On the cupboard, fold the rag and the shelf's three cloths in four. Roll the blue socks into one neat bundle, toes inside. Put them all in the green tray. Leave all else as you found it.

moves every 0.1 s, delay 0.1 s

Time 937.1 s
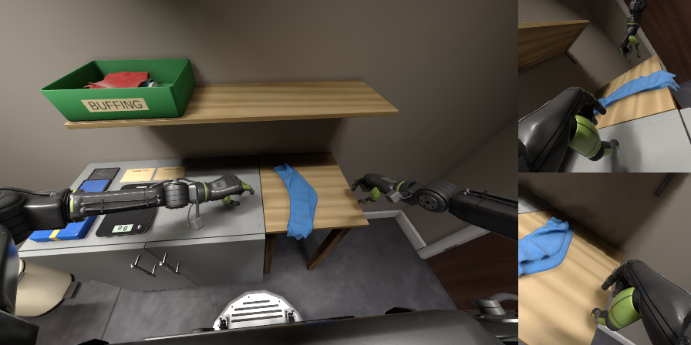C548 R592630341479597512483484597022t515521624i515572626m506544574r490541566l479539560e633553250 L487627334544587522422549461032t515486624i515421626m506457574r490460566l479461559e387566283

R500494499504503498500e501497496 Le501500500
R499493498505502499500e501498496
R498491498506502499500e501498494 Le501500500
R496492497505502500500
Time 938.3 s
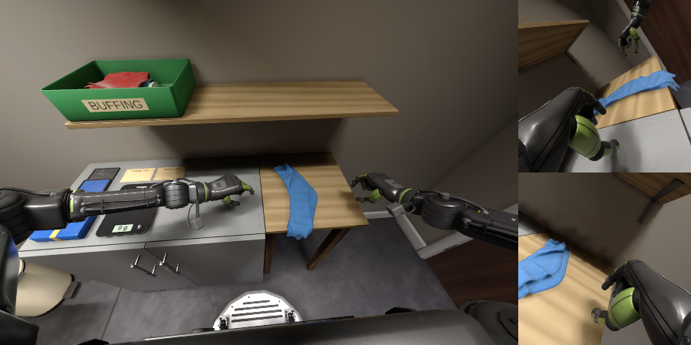C548 R586621339475591533487463592022t515521624i515572626m506544574r490541566l479539560e633549244 L487627335544587522422549461032t515486624i515421626m506457574r490460566l479461559e387566284

R489494492502498504500
R488494491502498504500
R488494491502497504500
R489495491501497504500
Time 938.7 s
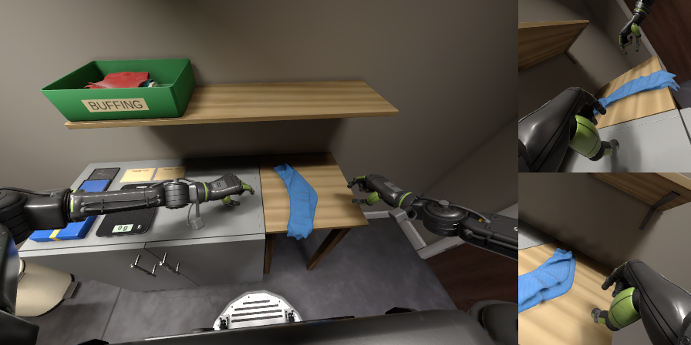C548 R581619336469588535486459590022t515521624i515572626m506544574r490541566l479539560e634549241 L487627335544587522422549461032t515486624i515421626m506457574r490460566l479461559e387566284

R489496491501497504500e499500497
R490496492501498504500
R490496492500498503500
R491496492500498503500
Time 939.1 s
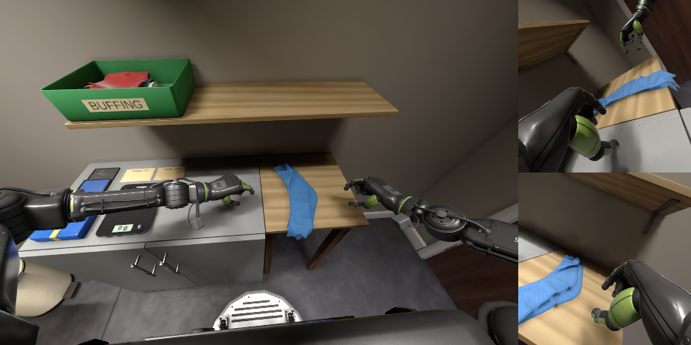C548 R576617333462586535485457589022t515521624i515572626m506544574r490541566l479539560e634549239 L487627335544587522422549461032t515486624i515421626m506457574r490460566l479461559e387566284

R492497493500498503500
R493497494500498502500
R493498494500498502500
R494498495
